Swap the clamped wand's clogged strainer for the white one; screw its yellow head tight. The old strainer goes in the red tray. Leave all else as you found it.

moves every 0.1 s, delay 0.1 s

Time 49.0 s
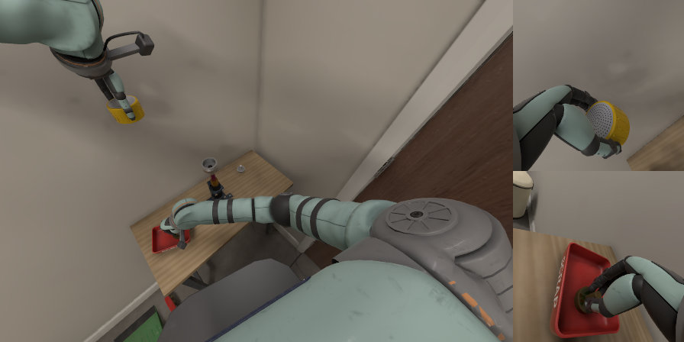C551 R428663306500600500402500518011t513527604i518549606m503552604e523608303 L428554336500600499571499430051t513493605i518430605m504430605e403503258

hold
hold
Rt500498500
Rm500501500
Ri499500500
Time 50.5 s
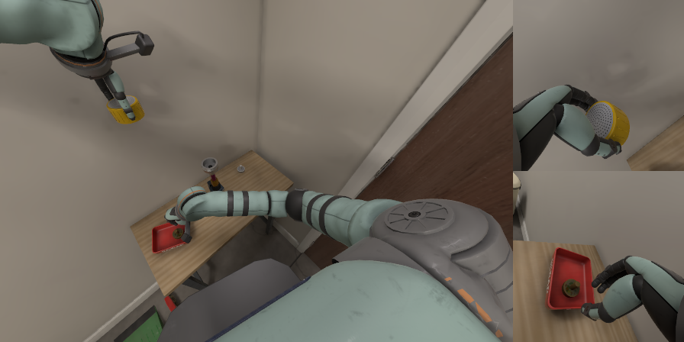C551 R441646309500600500404500529027t512519604i517559606m503560605e537609308 L428554336500600499571499430051t513493605i518430605m504430605e403503258

R559499510500516500500e552507493
R558500511500516499500
R556501515500516499500
R553500521500517499500
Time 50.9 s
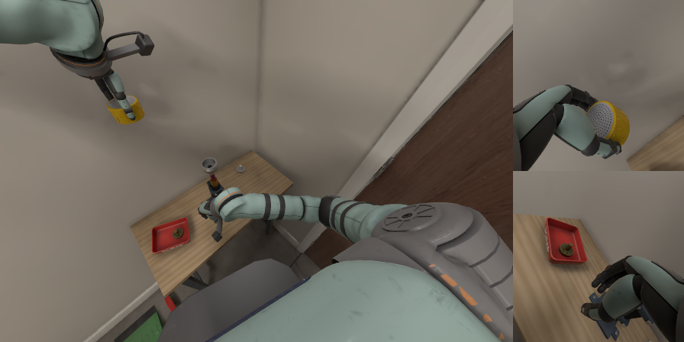C551 R466645314499600500414499551027t512519604i517559606m503560605e560613304 L428554336500600499571499430051t513493605i518430605m504430605e402503258

R549500529500517499500
R542500537500517499500
R530501546500517499500
R517502553500517499500e501491512 Lt503475496
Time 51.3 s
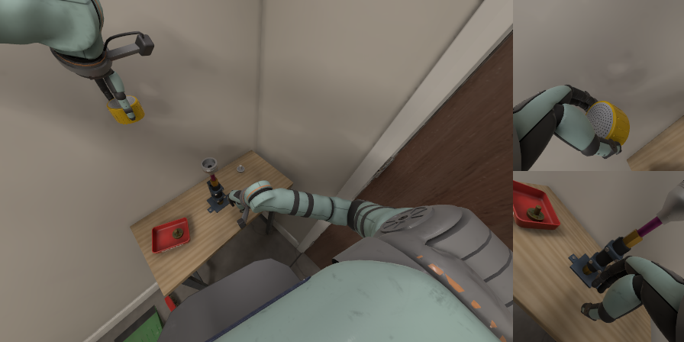C551 R487645327499600500430500571027t512519604i517559606m503560605e577610301 L428554337500600499571499430051t513493605i518430605m504430605e402504258

R506503556501517499500e488493516
R498504557501516500500
R492504557501516500500
R489503555501516500500
